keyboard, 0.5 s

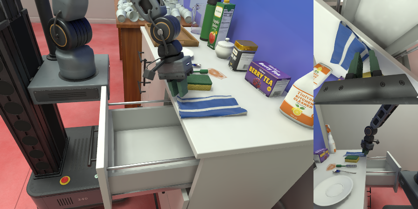R 94 321 503, 31 93 -21, -75 38 54, 19. Camera 1158, 4 60 80, 100 -7 0

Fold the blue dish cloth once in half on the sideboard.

> r17 s1 i7 e28 j3 x2
